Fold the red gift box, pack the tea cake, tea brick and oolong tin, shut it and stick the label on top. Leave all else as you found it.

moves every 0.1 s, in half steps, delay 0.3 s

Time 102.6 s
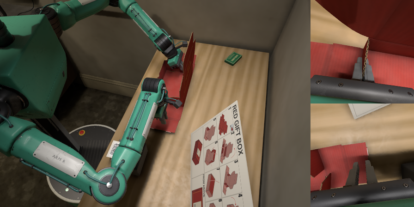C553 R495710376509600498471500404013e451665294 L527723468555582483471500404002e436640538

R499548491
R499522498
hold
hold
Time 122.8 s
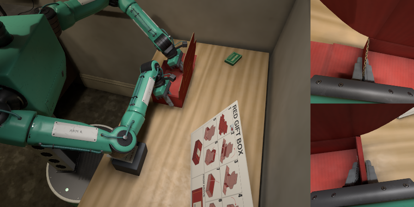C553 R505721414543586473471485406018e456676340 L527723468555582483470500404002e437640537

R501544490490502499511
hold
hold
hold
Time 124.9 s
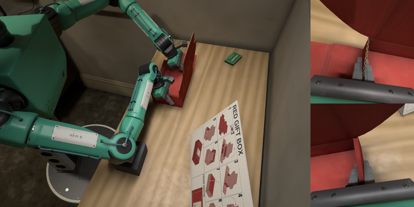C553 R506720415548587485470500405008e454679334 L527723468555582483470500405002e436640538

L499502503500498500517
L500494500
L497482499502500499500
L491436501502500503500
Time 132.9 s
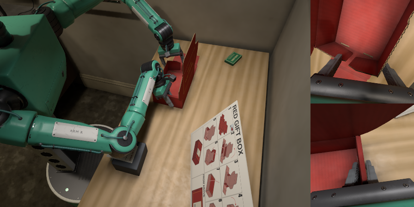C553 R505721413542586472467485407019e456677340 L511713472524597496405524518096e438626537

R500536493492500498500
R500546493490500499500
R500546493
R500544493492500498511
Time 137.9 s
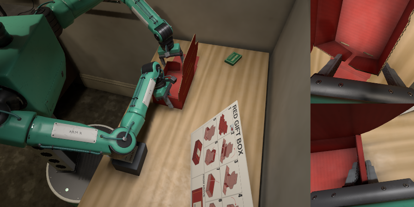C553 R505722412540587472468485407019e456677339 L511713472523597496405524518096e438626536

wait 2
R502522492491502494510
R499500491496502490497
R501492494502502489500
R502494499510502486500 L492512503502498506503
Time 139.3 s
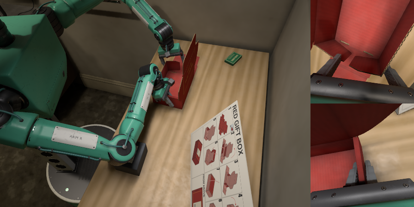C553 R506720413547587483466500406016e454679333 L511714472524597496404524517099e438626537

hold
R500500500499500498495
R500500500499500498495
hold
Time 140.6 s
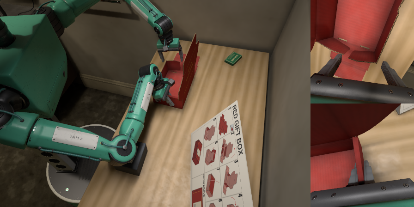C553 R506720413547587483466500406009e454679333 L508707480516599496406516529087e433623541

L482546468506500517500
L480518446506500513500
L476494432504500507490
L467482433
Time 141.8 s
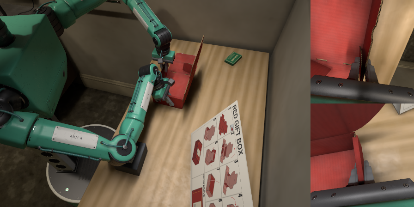C553 R506720413547587484466501406009e454679333 L497715465501600500406500534013e442625533

R497500492 L536418515498488501507
R488498470 L554434530498466501500e505474492
R479500445497498499500 L567472543500444500494
R477500430500498500500e488502429 L571496545501432502500
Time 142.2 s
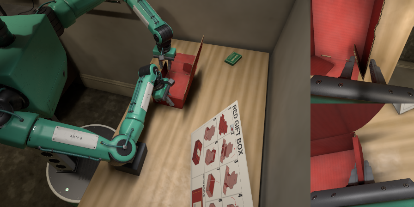C553 R506720413547587484466501406009e454679332 L501707467500600500405500530032e441622533

R476500428e486498429 L569504546500430500495
R475498431498498501500 L565506547502432499500
R476498435 L560508547502432499495
R483500459 L555514539502432499500
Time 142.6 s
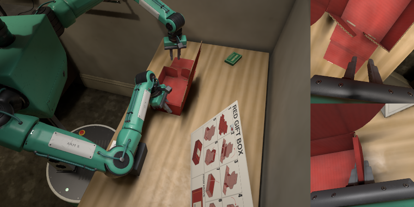C553 R502720399547587484467501406009e452680318 L516704477500600500401500484021e444620531

R493500485 L549522533502432499500
L539536528500432500500e522520472
L527550521499432498500
L516564511501432497500
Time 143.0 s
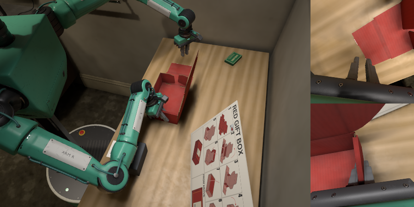C553 R499720391548587484468501405009e449680310 L529708487499600500426500432016e448624526

L507572503502436499497
L500562500502460499500
L499544498
L497520499
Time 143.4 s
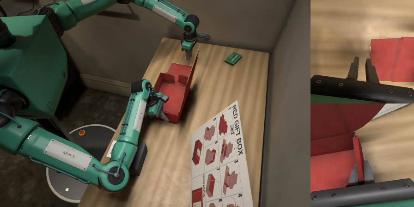C553 R499720391548587484468501405009e449681310 L533721489500600500462500407013e452631522

L497504499500500500500
hold
hold
hold
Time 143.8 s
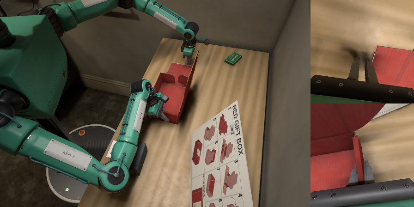C553 R499720391548587484468501405009e449681310 L533727489500600500468500405013e452634521

hold
L492460498502522496524e495474508
L486420497503544493540e486450523
L481402488505556492534
L472416478505560492526
L462434458505562492500
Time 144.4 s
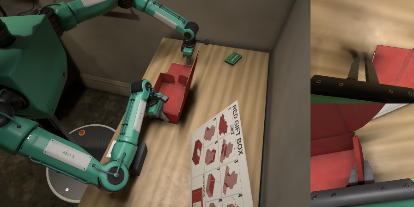C553 R499720391547587484468501405009e449679310 L532721489502600501458502409037e450628524

L448456440506562491511
L440470427506562491500e486476511
L434476421505562492511e492480505
L432480418505560492500e497482499
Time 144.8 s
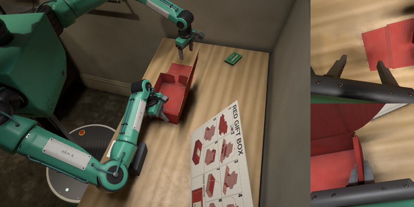C553 R499720391548587484467501405009e449680310 L526705483509600502423508437083e445621530

L430480416505560492512
L428482413505562492500
L432488415505560492503
L455518436504542495500
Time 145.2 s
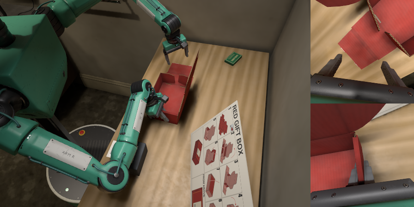C553 R499720391548587484468501405009e449680310 L512701466517599501404516478105e443616531

R498500497500500500510 L484548463502522499500
R499500498500500500508 L506552480500508500500e524522475
L515538490500502500500e521516477
L510518494
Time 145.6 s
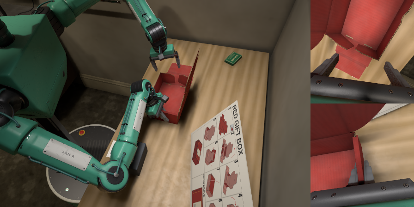C553 R499720391548587484467501405010e449681310 L501702451521598497403521515110e446618528

L502506499500500500494
L496504500
L496510500499500498494
L496514500
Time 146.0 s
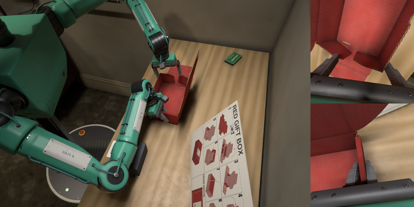C553 R499720391547587484467501405017e449680310 L503710449520598497404521517107e448620526

L494514502
L496516500
L497518499
L497516499
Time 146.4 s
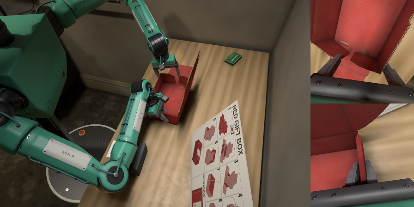C553 R499720391547587484467501405017e449680310 L502712449521598496404521517098e448622526

hold
L499504498501500502500
L499502498
R499500498500500500492
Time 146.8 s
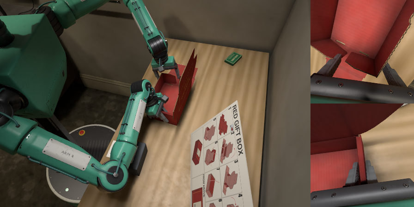C553 R498720391547587484467501406017e449680310 L502715449522598496404522517098e448623526

R496500498500504500500
R495502496499508498492
R494502499499506498495
R497502499500502500495
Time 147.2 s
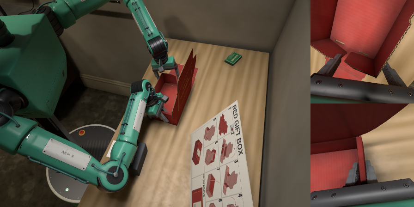C553 R498720390547587483466500406010e449680310 L502715449522598497404522517098e448623526

R497502499
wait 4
L499500498499500503505
L499486498
L499474498501500502506
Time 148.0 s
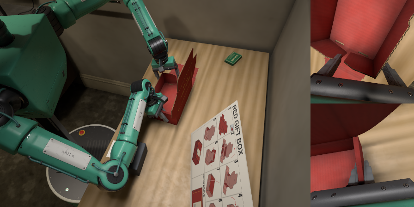C553 R498720390547586482463501407008e449681311 L502715449522598497404522517098e448623526

L506474491501506502500
L511482488500510500500
L511498491
L504514495500502500497e508500490
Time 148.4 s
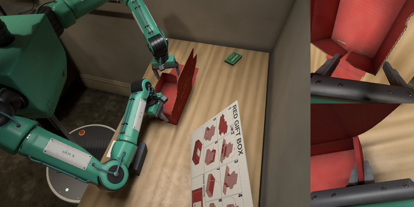C553 R498720390547586482463501407008e449681311 L503711449520598496404521519104e448621526

L499520498e508508490
L499518498e506510494
L500512500
hold
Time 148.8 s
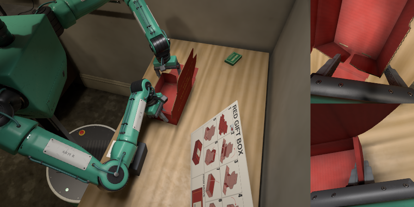C553 R498720390547586482463501407008e449681311 L504713448520598496405521521101e450622524

hold
L497498499
hold
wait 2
L499474498500500500503
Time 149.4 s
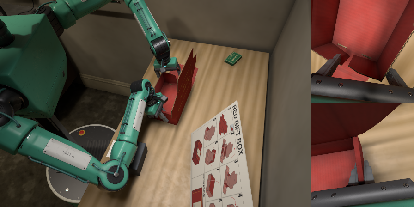C553 R498720391547586482463501407008e449681311 L504715448520598496405521521101e450623524

L499456498
L503468508
L505494516
L506512513
L502520503500502500497
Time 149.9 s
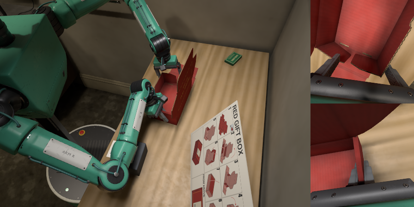C553 R498720391547586482463501407008e449681311 L505710448521598495405521521104e449620525

L499522498
L499522498
hold
L498514501
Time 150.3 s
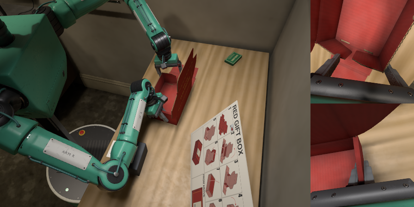C553 R498720391547586482463501407008e449681311 L506713450520598495405521522101e448622526

L498514501
hold
hold
hold
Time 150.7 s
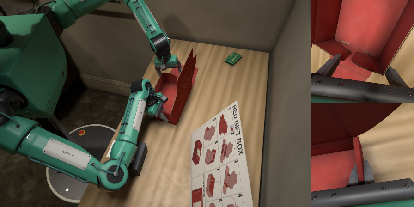C553 R498720390547586482463501407008e449681311 L506713450522597495405523522101e448623526

R499502498500500500510
R499502498498500501507
hold
hold
R499500498496500500504
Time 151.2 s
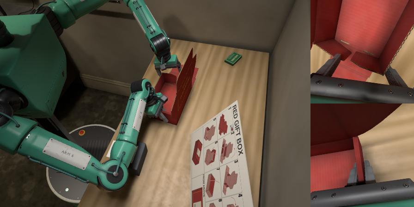C553 R498720390547587482463501407017e449681311 L506714450523597495405523522101e448623526

R497500495486500504500
R496498493481500507503 L497512499
R496498493478502509500
R496498493481502507500
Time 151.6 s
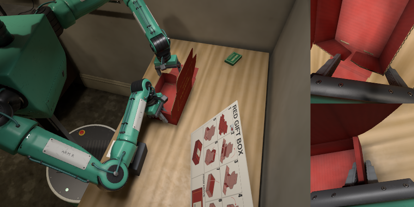C553 R498720390546587480463498407020e450680313 L506714450523597495405523522101e448623526

hold
hold
hold
R499500498500500500497
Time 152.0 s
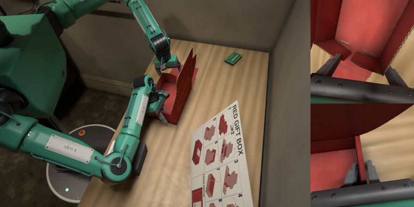C553 R497720389541585468463483409023e452679317 L506714450523597495405523522101e448623526

hold
R499500498500500500497
R500500496500500500497
hold
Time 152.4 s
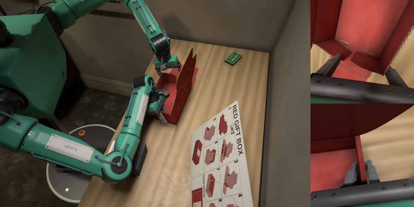C553 R497720389541585468463483409020e452679317 L506714450523597495405524522101e448623526

R500500496498502501497
hold
R500500496497500499497
R500506496497500499497e504496500
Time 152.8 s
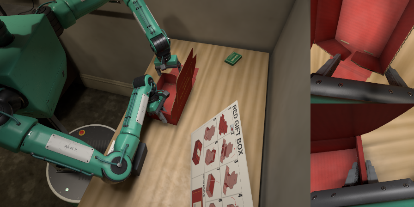C553 R497720389541586468463484409019e452679317 L506714450523597494405524522101e448623526

R500518496497500499497e501500502 Le509500487
R500532496498500501497e497508502
R498544494
R498546494
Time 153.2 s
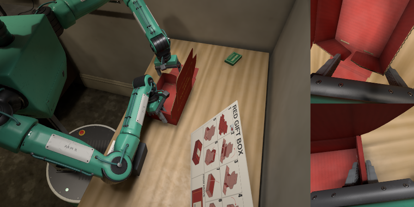C553 R497720389542585469463484408019e452679317 L506714450523597495405524522101e448623526

hold
R502540492491500496500
hold
R503538493
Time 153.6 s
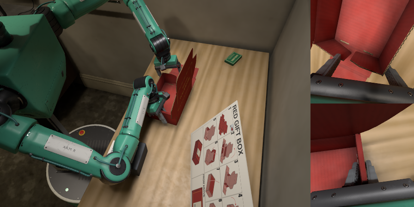C553 R497722390539587471463486408019e452680316 L506714450523597495405524522101e449622526

R502542492
R500546488488500496500
R500548488
R501548487488502496500
R501548487488502496511
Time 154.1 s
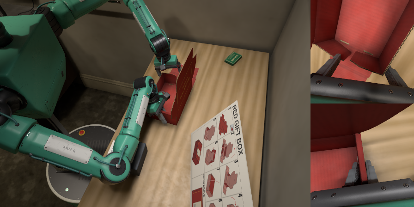C553 R497722390539587471463485408019e452680317 L506714450523597495405524522101e449623526

hold
hold
hold
hold
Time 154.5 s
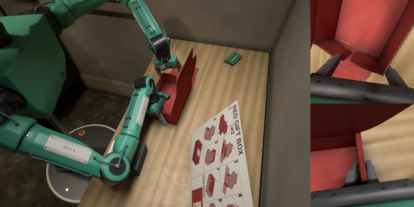C553 R496723390537588470464484408030e452680317 L506714450523597494405524522102e449623526

hold
R505532490
R506522491491502486500
R506514494
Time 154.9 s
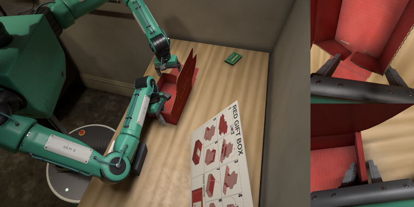C553 R496723390536588470464483408030e452680317 L506714450523597494405524522102e449623526

R507506496494502487500
R506502498501502487500
R506500501506502487503
R504498500509500487500
